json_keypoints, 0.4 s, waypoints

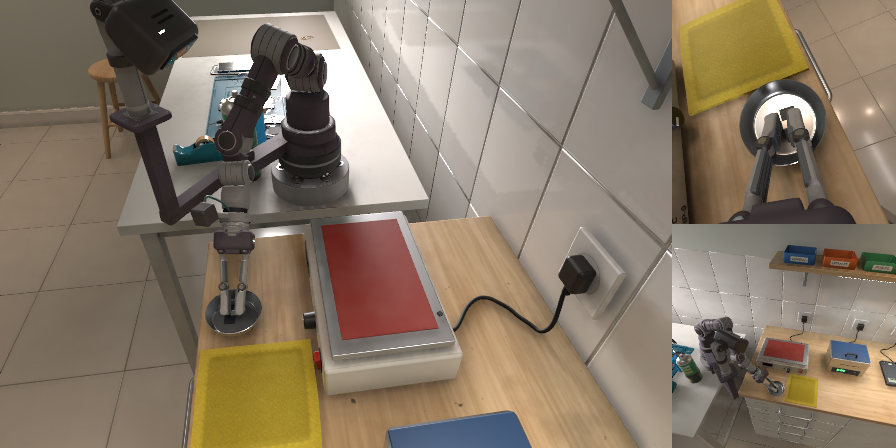R 168 -378 27, 44 -59 -68, -80 -60 0, 7. Camera 528 -617 526, -45 61 -65, 80 60 0
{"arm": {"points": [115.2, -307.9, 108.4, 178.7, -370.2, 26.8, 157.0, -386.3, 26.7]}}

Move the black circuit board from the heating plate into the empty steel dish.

{"arm": {"points": [115.5, -307.5, 107.2, 184.9, -365.4, 25.5, 151.3, -390.5, 25.5]}}
